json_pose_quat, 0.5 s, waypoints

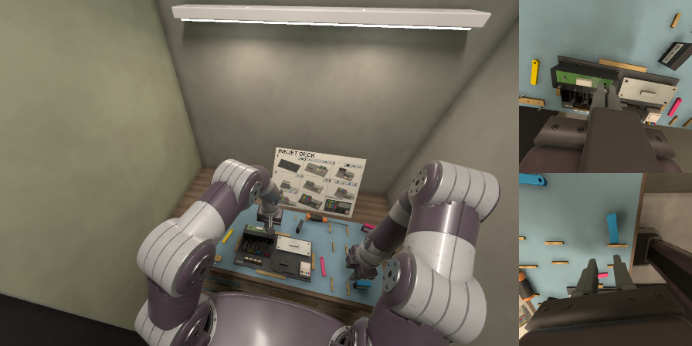R 320 -271 100, 0 0 -100, -99 -14 0, 30. L 437 50 107, 0 1 -100, -4 -100 -1, 8. Base. Camera 23 14 841, 70 13 -70, 18 -98 0
{"right": {"position": [0.320, -0.271, 0.100], "rotation": [0.000, -0.754, 0.657, -0.001], "gripper": 0.030}, "left": {"position": [0.437, 0.050, 0.107], "rotation": [0.003, -1.000, 0.019, 0.000], "gripper": 0.008}, "base": [0.000, 0.000, 0.000]}

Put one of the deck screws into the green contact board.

{"right": {"position": [0.305, -0.326, 0.099], "rotation": [0.000, -0.762, 0.648, 0.001]}, "left": {"rotation": [-0.004, -1.000, 0.020, 0.003], "gripper": 0.006}}
